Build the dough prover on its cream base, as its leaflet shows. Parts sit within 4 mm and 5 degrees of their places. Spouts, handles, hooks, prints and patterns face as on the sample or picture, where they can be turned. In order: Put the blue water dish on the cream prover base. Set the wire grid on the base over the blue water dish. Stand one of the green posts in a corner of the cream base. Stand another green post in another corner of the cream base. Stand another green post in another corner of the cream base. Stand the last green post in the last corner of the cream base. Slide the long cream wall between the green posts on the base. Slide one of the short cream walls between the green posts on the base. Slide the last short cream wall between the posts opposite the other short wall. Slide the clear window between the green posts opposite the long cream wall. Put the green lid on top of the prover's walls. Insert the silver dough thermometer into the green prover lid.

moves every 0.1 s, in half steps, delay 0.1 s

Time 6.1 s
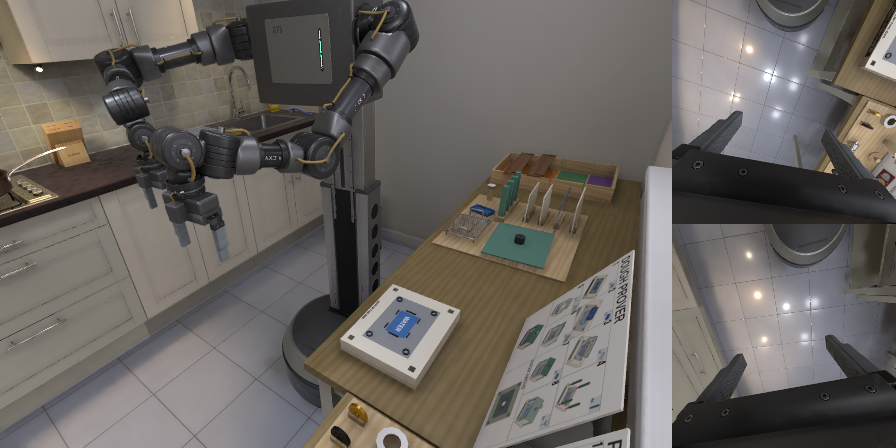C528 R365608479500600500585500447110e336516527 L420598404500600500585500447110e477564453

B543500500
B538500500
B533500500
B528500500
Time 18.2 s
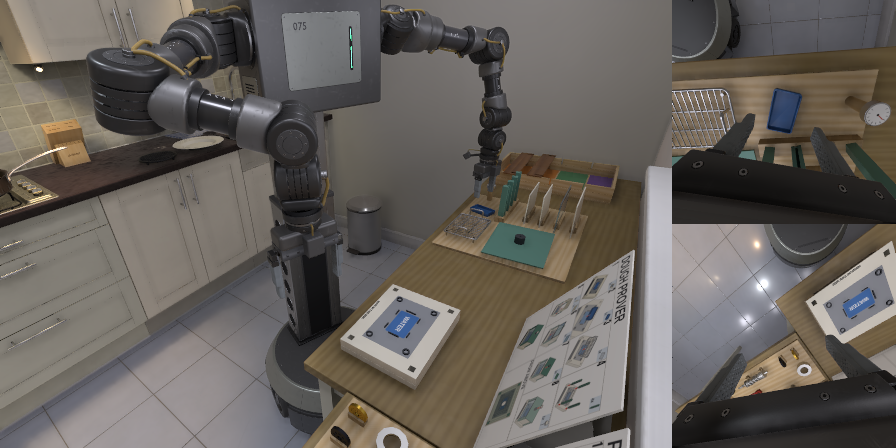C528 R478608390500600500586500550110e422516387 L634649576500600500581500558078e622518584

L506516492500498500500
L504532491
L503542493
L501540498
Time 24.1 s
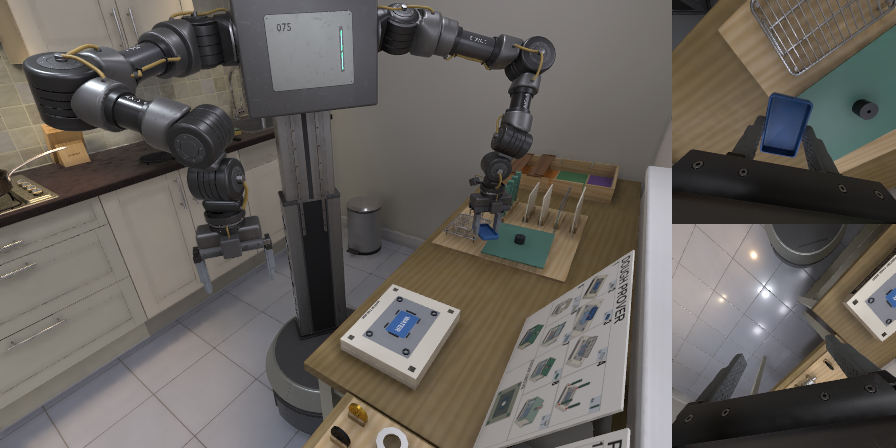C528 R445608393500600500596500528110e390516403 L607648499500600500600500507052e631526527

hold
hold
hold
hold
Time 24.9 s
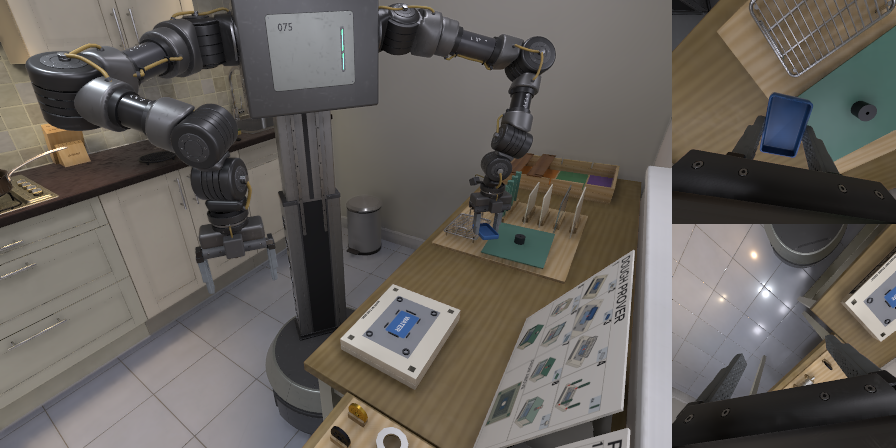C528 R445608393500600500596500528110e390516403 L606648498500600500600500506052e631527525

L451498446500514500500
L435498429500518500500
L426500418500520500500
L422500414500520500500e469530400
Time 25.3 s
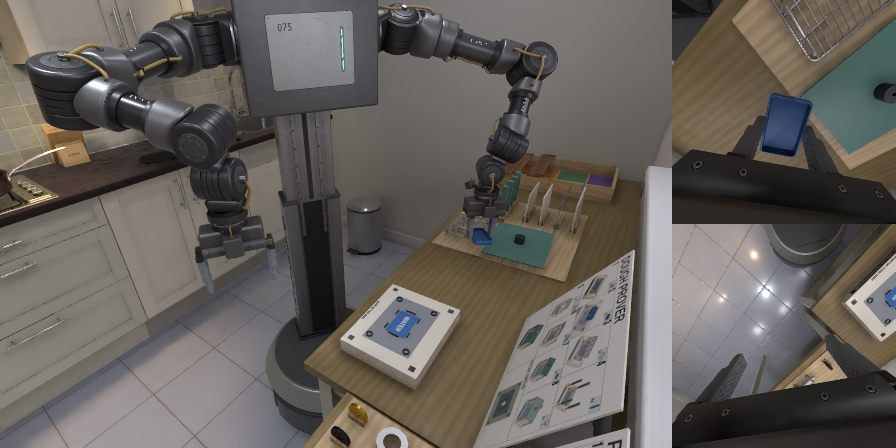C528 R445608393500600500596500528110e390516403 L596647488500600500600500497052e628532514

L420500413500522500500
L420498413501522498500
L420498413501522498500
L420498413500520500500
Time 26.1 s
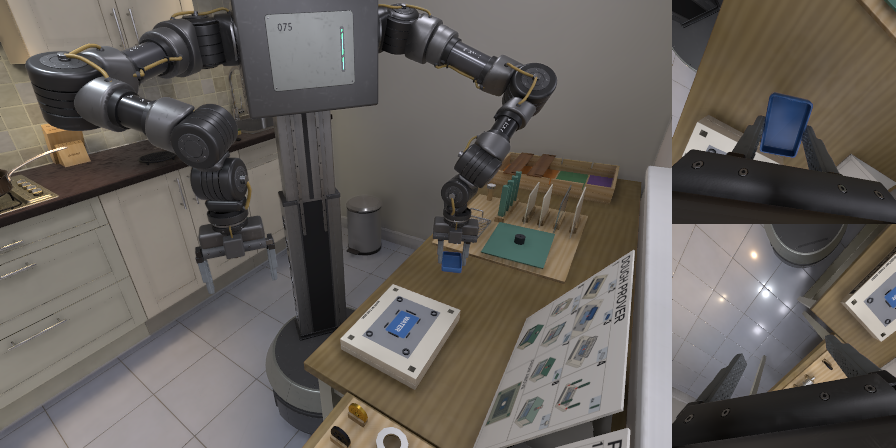C528 R445608393500600500596500528110e390516403 L565647455500600500595500468052e607541476

L421500416500522500500
L422500414500522500500e415504420
L422498414500522500500e411500425
L420498413500522500500e404498429
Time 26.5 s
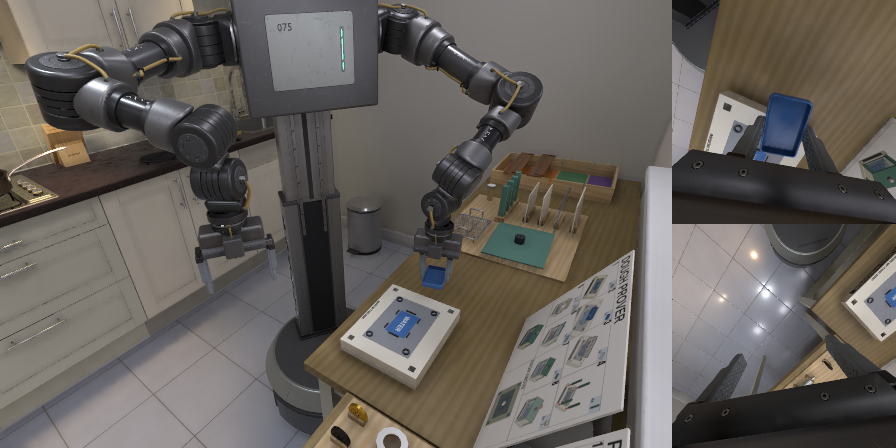C528 R445608393500600500596500528110e390516403 L550647438500600500589500455052e591542461

L419498415500520500500
L427500421500520500500
L434504430500518500500
L454522450500512500500
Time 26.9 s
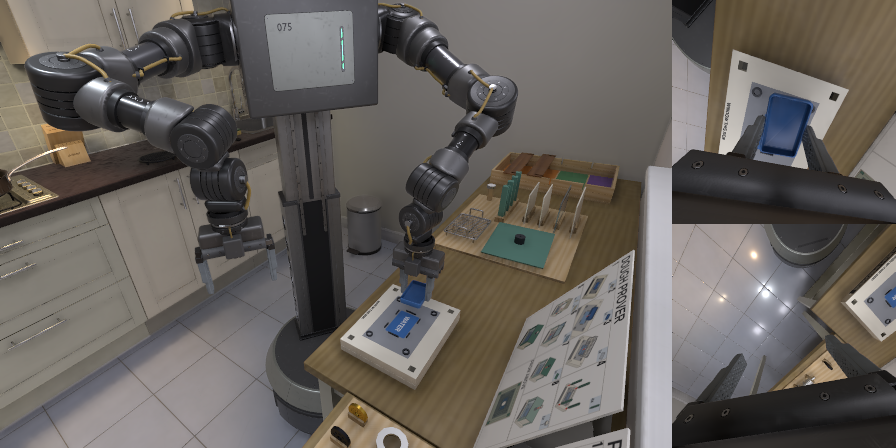C528 R445608393500600500596500528110e390516403 L534647423500600501582500443052e572542451

L469536467498508499500
L487540484
L496532494
L502520501
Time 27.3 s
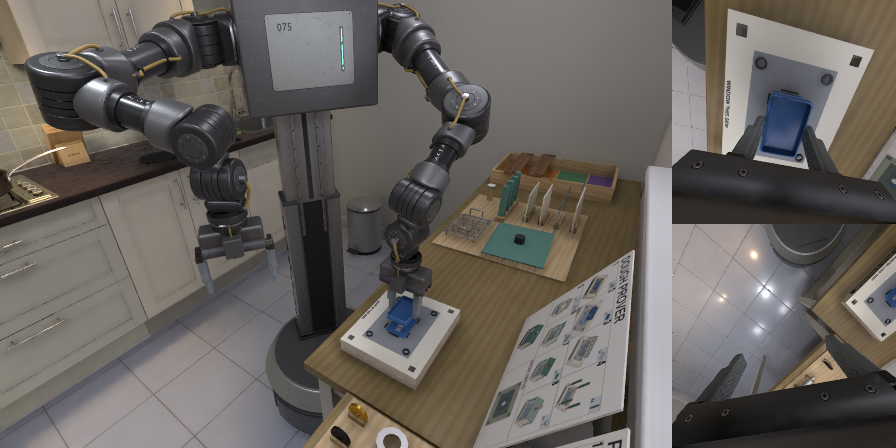C528 R445608393500600500596500528110e390516403 L529654417500600500579500439052e563547450

hold
hold
hold
hold
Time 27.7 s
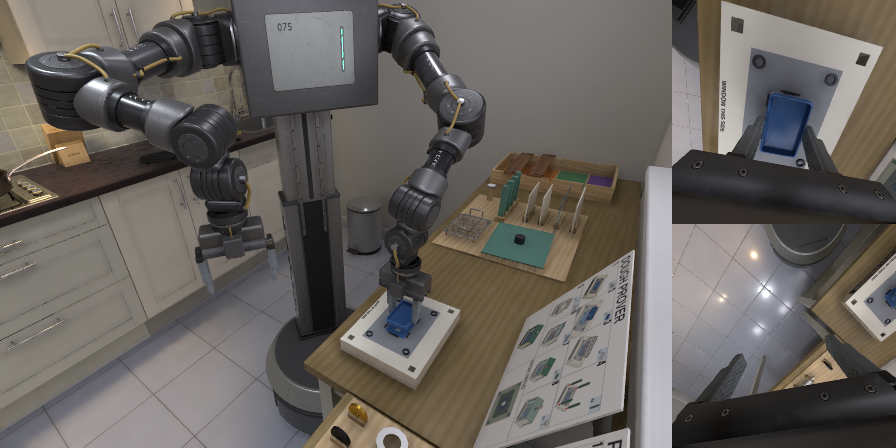C528 R445608393500600500596500528110e390516403 L529655417501600500579500439052e562547450

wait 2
L499506497
L497512497
L496518498502500501500
L498520499
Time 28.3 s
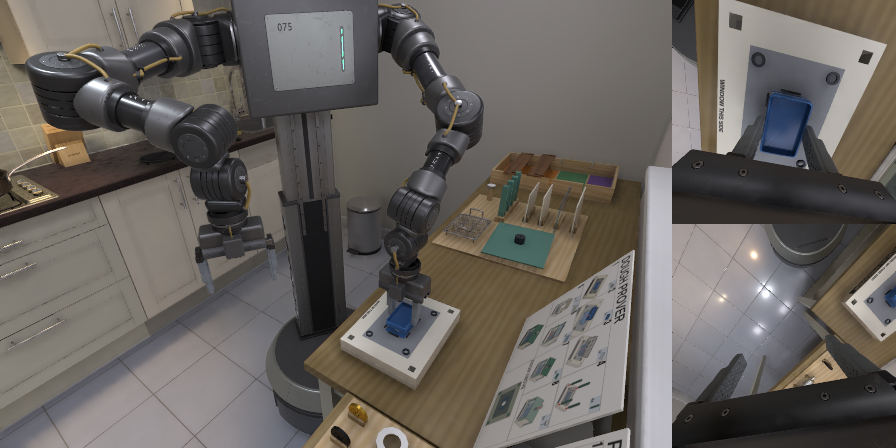C528 R445608393500600500596500528110e390516403 L528657416500600500579500439052e560549451

L498518499
L498516499
hold
hold
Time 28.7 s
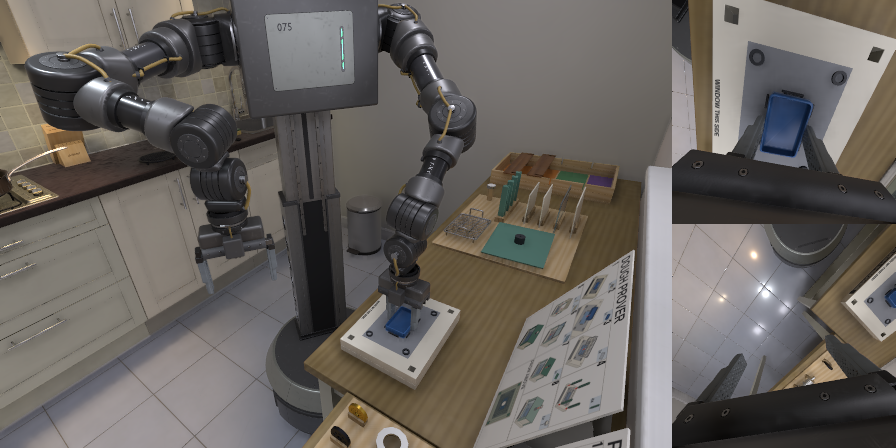C528 R445608393500600500596500528110e390516403 L528660416500600501579500439052e558550451

hold
L502502501500500500518
hold
hold
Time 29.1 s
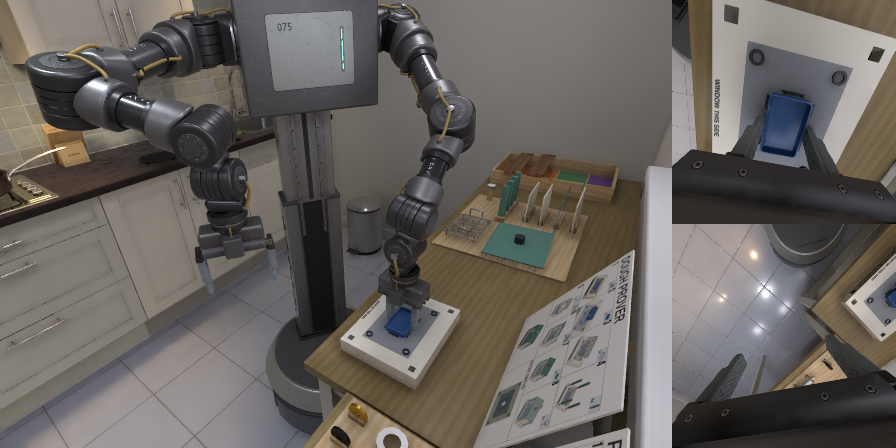C528 R445608393500600500596500528110e390516403 L528660416500600501579500439067e558551451

hold
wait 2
L500486500
L502472501
L509458508499504502500e543466492
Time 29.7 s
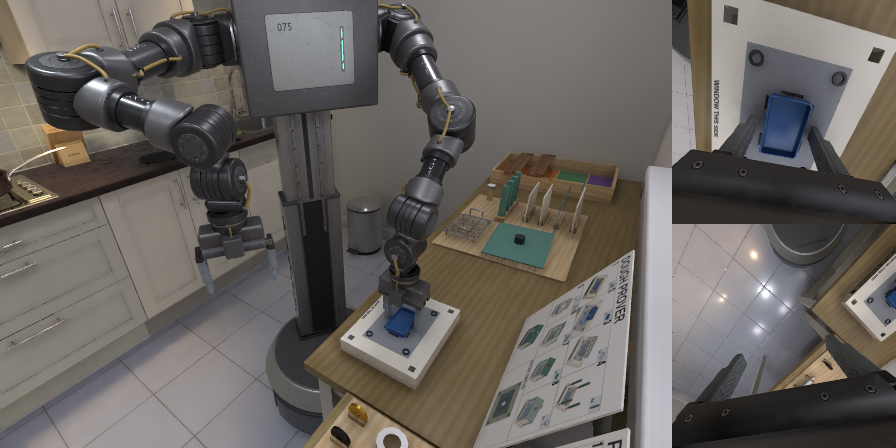C528 R445608393500600500596500528110e390516403 L528659416500600501579500439070e560549451

L519454526500510500461
L540462550500520500500
L556476572500530500500
L573488588500538500500
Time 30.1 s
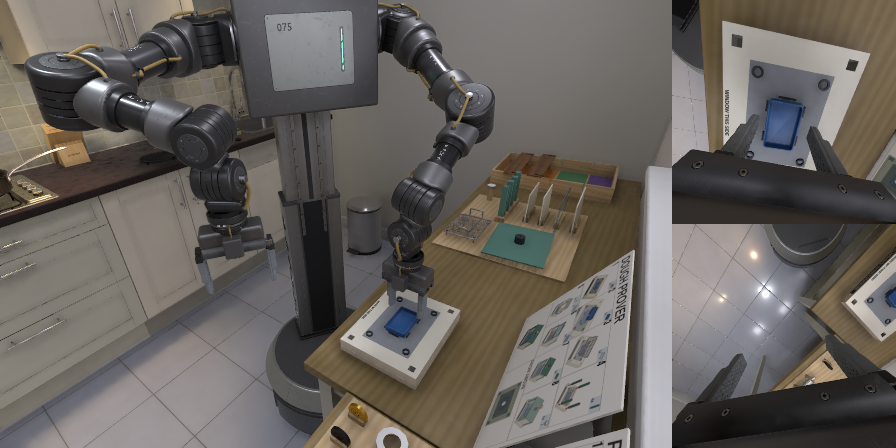C528 R445608393500600500596500528110e390516403 L533651422500600500574500432053e574543452

L579492595500540500500
L582492598502542501500e597474548
L581494600502542501500e591474552
L579492599502542501500
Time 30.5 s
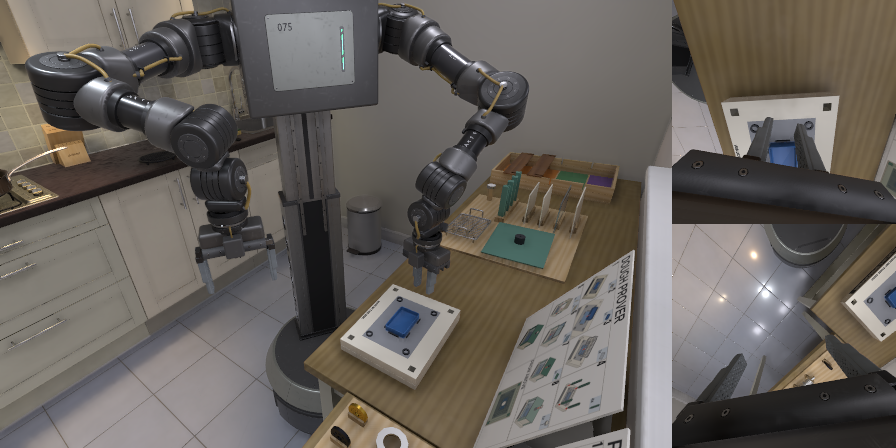C528 R445608393500600500596500528110e390516403 L549650440500600500553500415031e592538461

L579492599500540500500e591488578
L579492599500540500500e588490588
L581494600500542500500e586494600
L580492597500542500500e579488606
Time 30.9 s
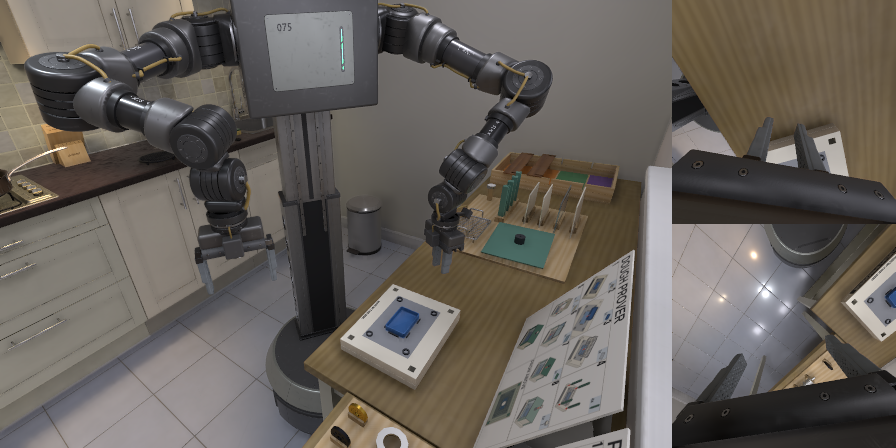C528 R445608393500600500596500528110e390516403 L564648459500600500528500404031e610536476

L579492599500542500500e573484610
L577492599500542500500e568482621
L580492597500542500500e559478621
L579492599502542501500e550476626
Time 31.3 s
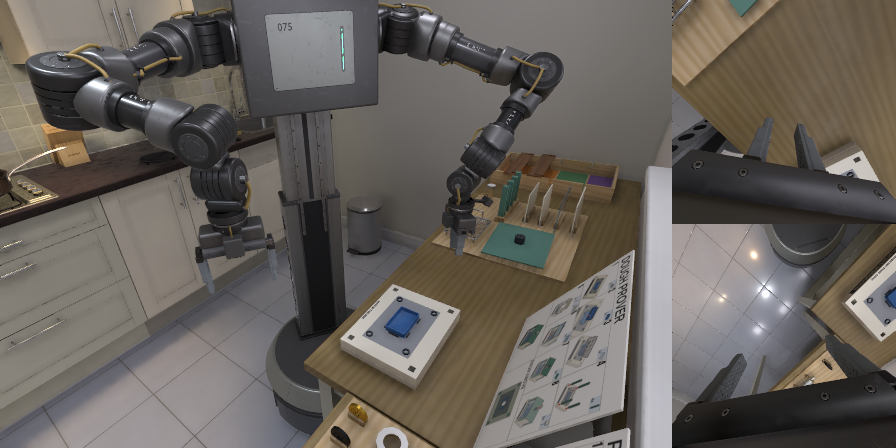C528 R445608393500600500596500528110e390516403 L580647477500600500500500400031e623533499

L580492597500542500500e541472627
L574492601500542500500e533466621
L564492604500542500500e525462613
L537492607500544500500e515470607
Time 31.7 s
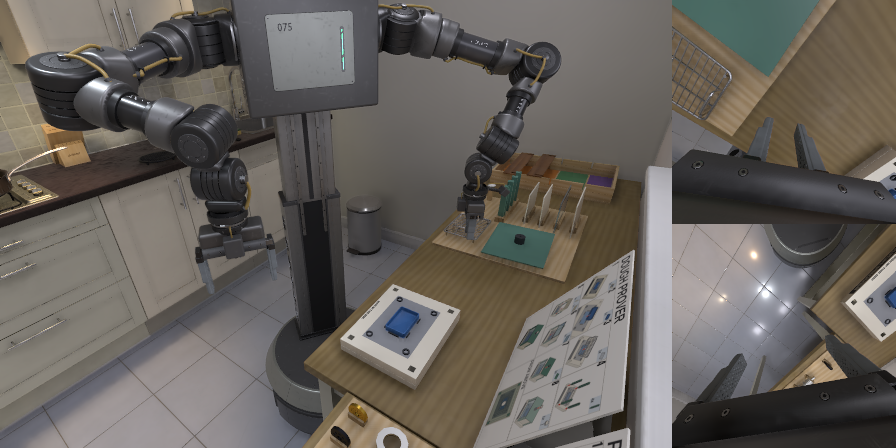C528 R445608393500600500596500528110e390516403 L595645496500600500473500404031e630526522

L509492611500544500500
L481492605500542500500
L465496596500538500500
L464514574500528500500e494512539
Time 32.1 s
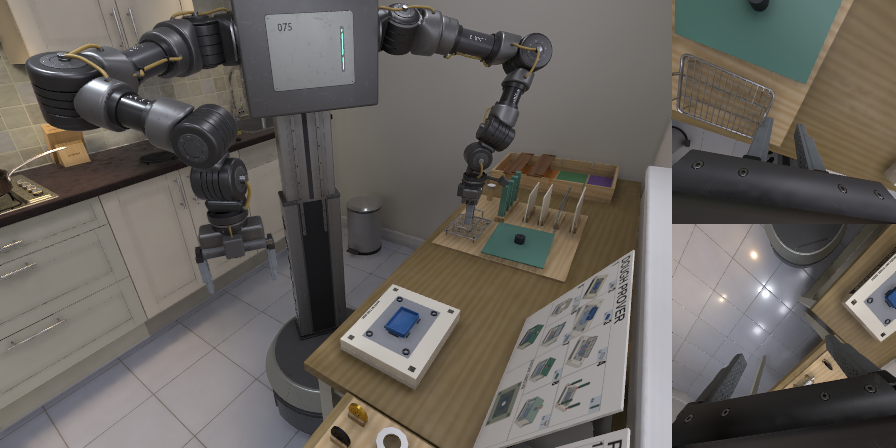C528 R445608393500600500596500528110e390516403 L596643517500600500447500415031e631523537

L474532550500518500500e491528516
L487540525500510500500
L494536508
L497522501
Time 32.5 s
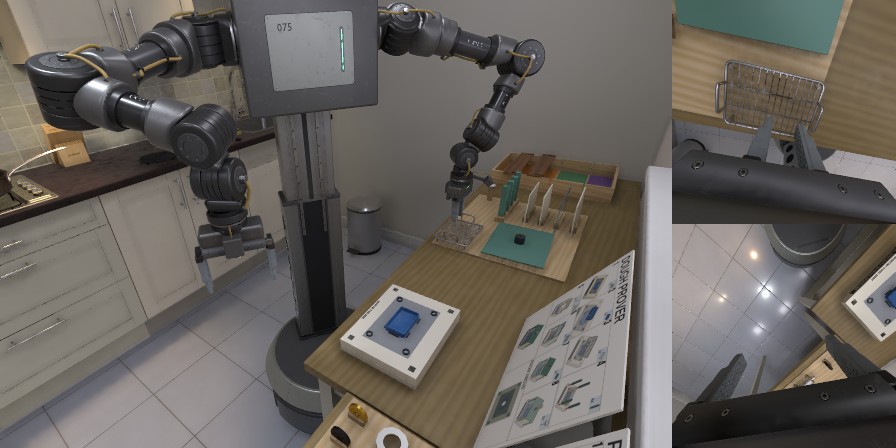C528 R445608393500600500596500528110e390516403 L592649526500600500437500422031e630529538

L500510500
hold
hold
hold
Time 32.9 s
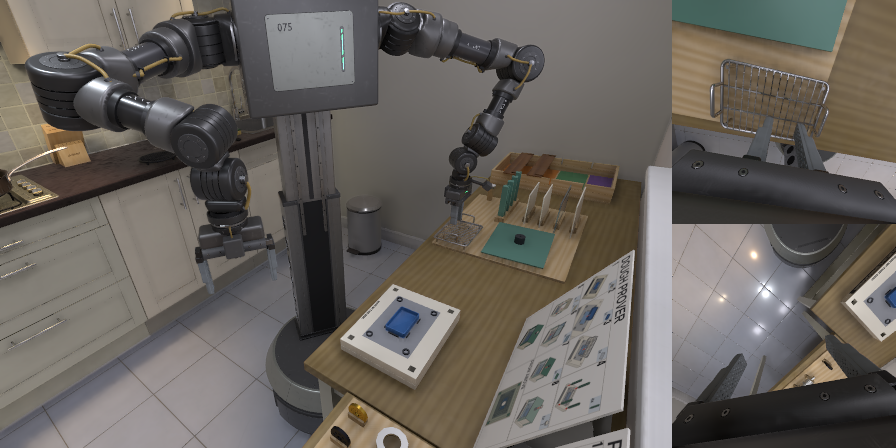C528 R445608393500600500596500528110e390516403 L592651526500600500437500422031e630530538

hold
hold
L499494493
L494488482
L491480461
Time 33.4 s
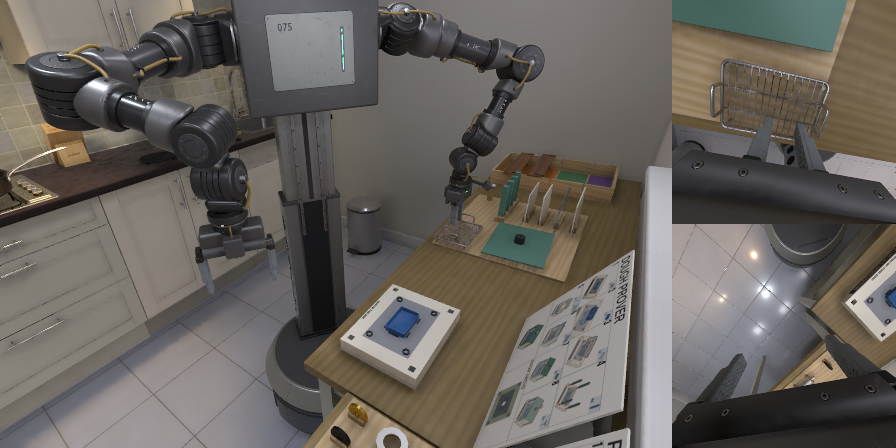C528 R445608393500600500596500528110e390516403 L592651525500600500437500422031e630529537

L488474447500498500500
L488472441
L487480444500498500500
L490502457
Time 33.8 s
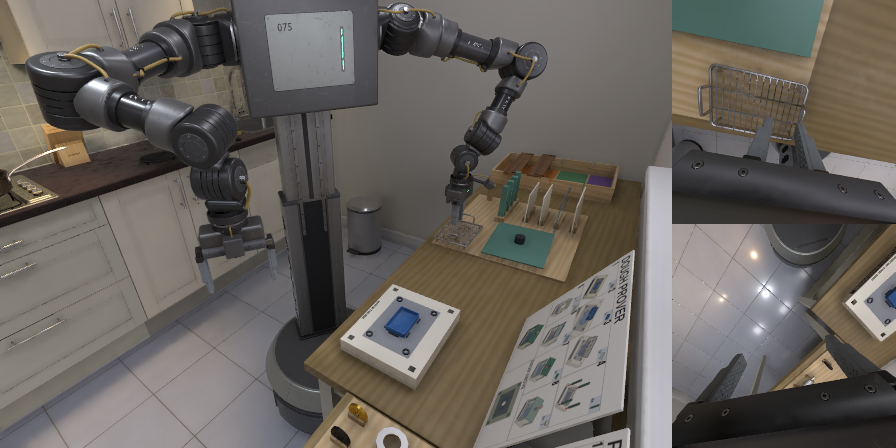C528 R445608393500600500596500528110e390516403 L590646515500600500438500421031e630529533

L492524473
L497532488
L498528495
L500516500
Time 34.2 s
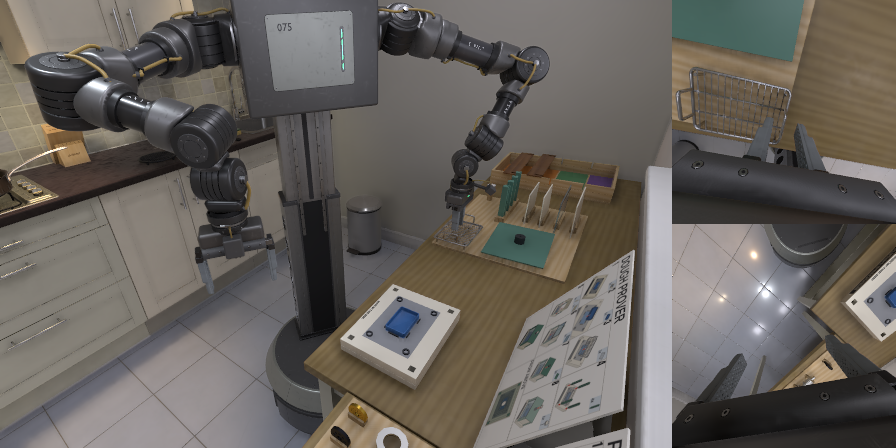C528 R445608393500600500596500528110e390516403 L588650510500600500438500421031e629533528

hold
hold
hold
hold
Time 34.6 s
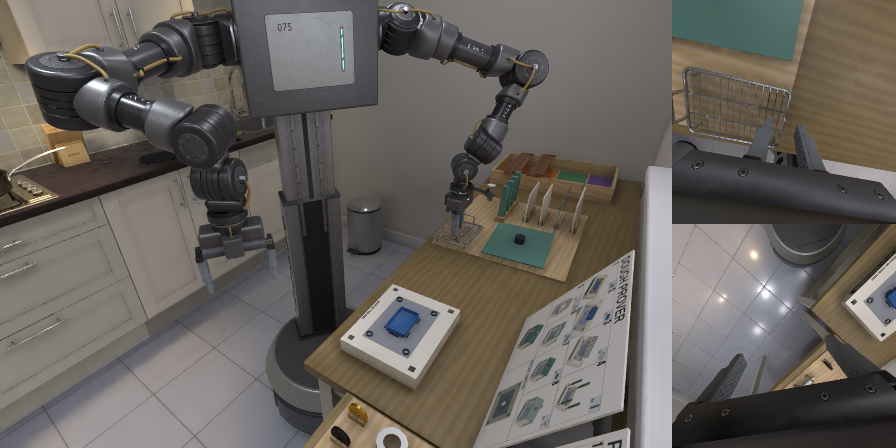C528 R445608393500600500596500528110e390516403 L588651510500600500438500421031e629534528

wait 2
L500510500500498500500
L501522498
L501538498e491524481
L501548498e487530479
L500544500e488528482
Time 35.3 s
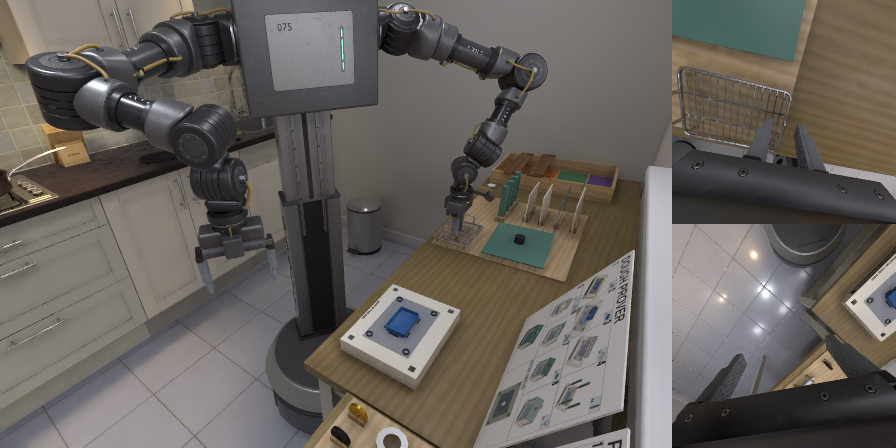C528 R445608393500600500596500528110e390516403 L588656510500600500439500421031e627538525

L499532502
L499516502
L498506499
hold
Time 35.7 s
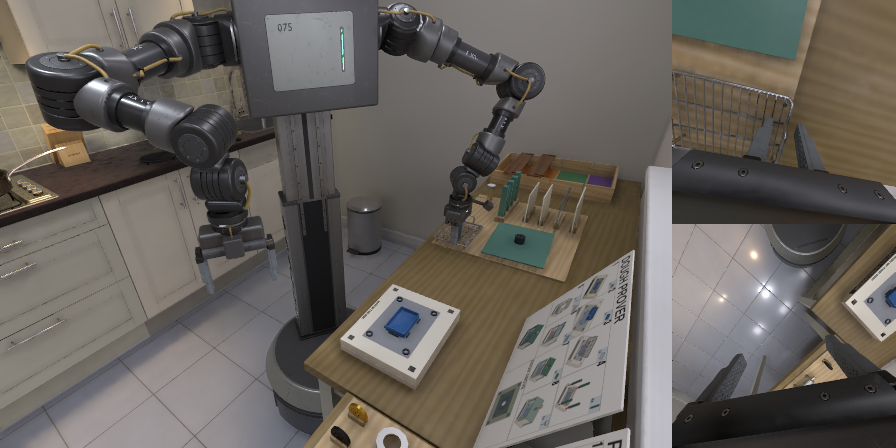C528 R445608393500600500596500528110e390516403 L588662510500600500439500421031e626541524

L500500500499500502469
L500500500
L500500500500500500500
hold
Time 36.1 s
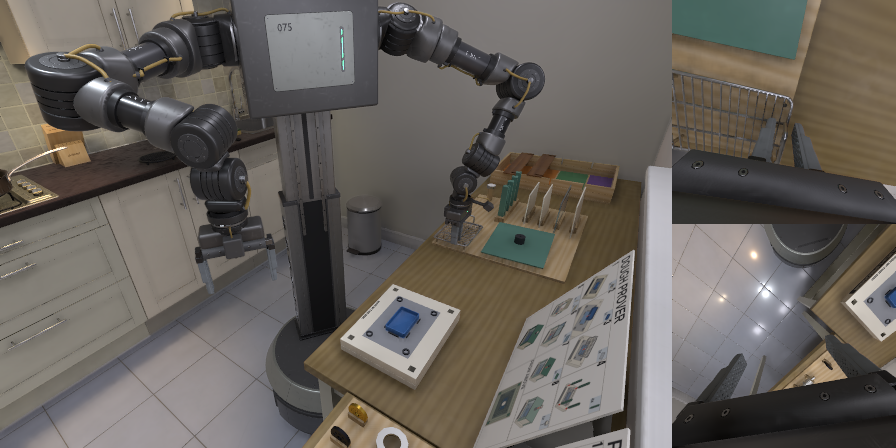C528 R445608393500600500596500528110e390516403 L588662510499600500439500421009e626541524

hold
hold
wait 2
L502488501
L500474500
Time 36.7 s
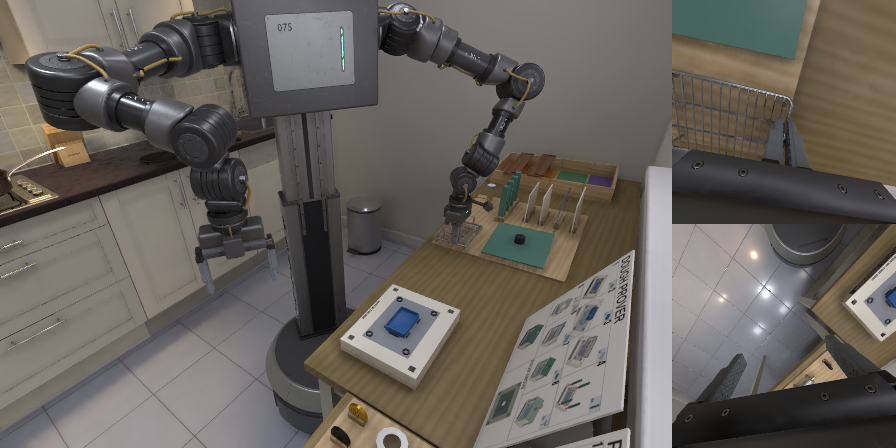C528 R445608393500600500596500528110e390516403 L588661510500600500439500421005e626540524

L500452500
L500438500
L501442503
L500458500
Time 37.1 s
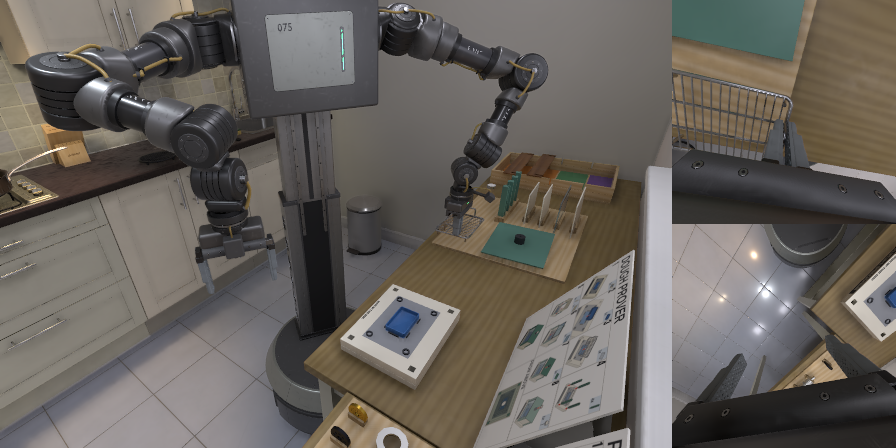C528 R445608393500600500596500528110e390516403 L588651510500600500439500421005e629533528

L500478500
hold
hold
hold
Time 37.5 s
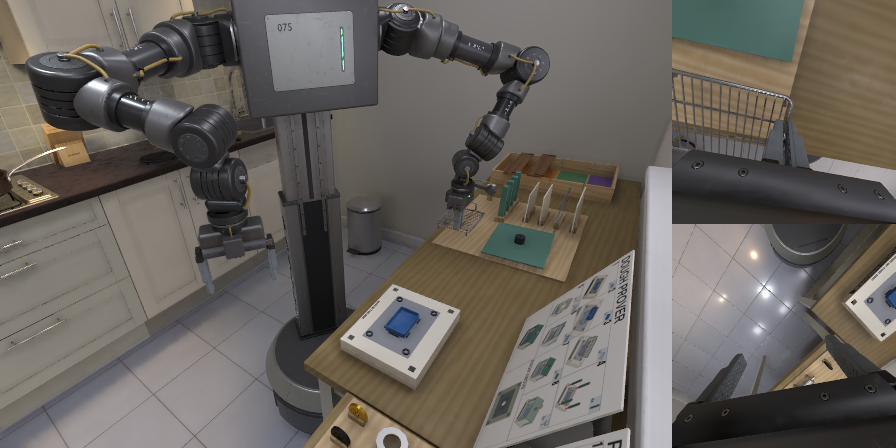C528 R445608393500600500596500528110e390516403 L589649510500600500439500421005e629532529

L499500502
hold
hold
L499500502
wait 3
B500500496
B500500483
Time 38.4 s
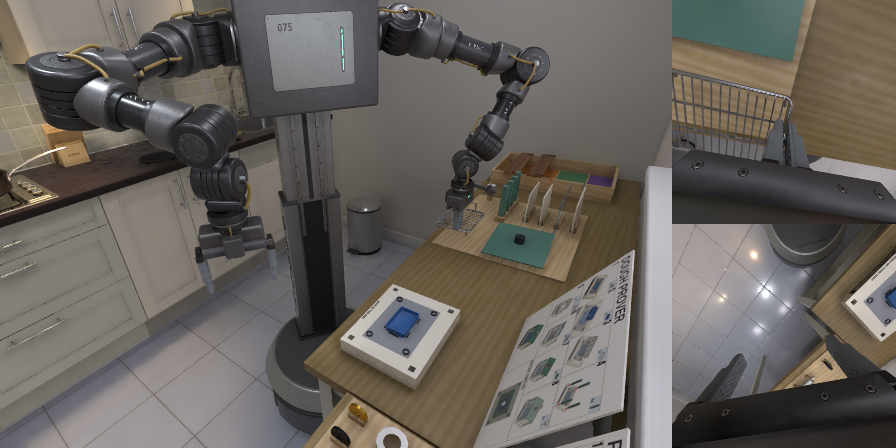C528 R445608393500600500596500528110e390516403 L588649511500600500439500421005e629532529

B500500465
R496500500 L497498497 B500500447
B500500437
R494502499 B500500433
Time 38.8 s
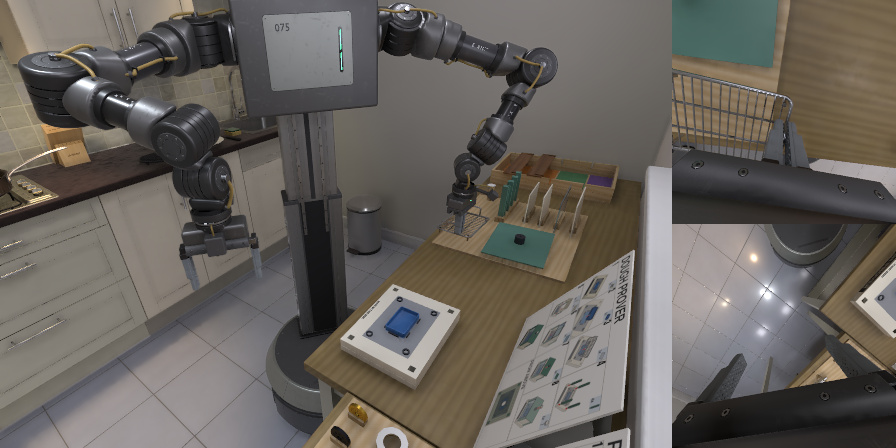C528 R430608397500600500598500518110e374516415 L586649498499600500431499428005e628532508

L498498499 B500500436
B500500443
B500500456
L503500503 B500500474
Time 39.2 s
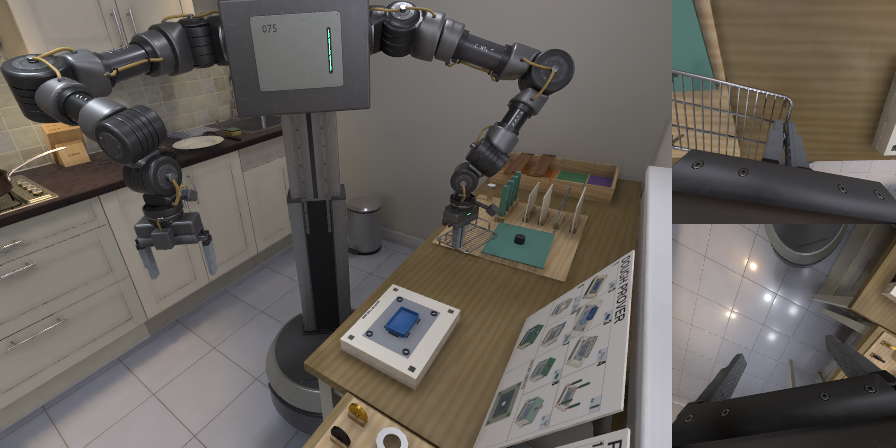C528 R407608406500600500600500500110e356516433 L578649478500600500419500441005e622532482

hold
R504498500 L503500503
R504498500
hold
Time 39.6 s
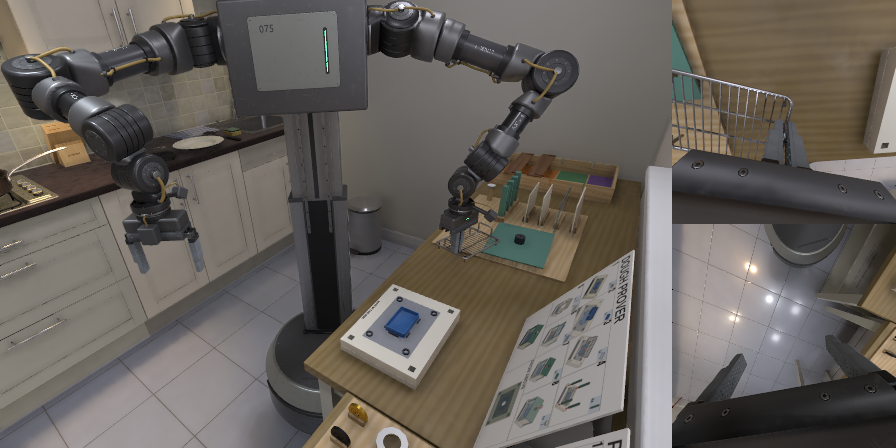C528 R404608408500600500600500497110e355516434 L577649475500600500417500444005e622532480

hold
hold
L491498490
L483496478500498500500
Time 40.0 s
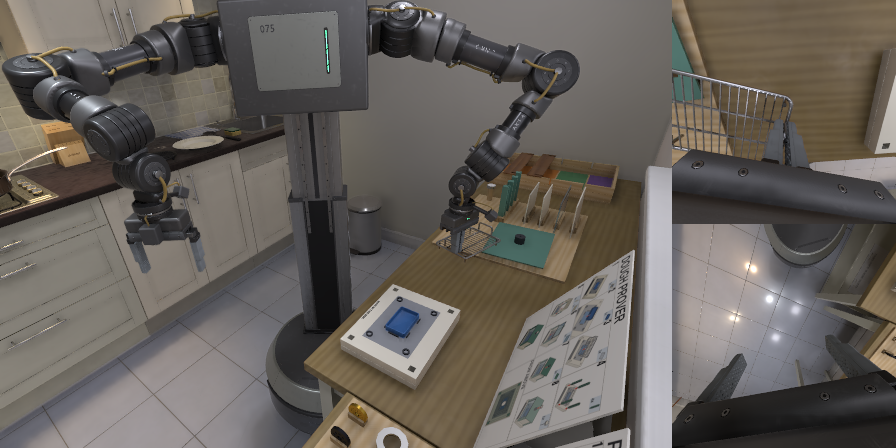C528 R404608408500600500600500497110e355516434 L577649475500600500417500444005e621532480

L468496453500494500500
L453494436501492498500
L439492415501490498500
L430490405501490498500
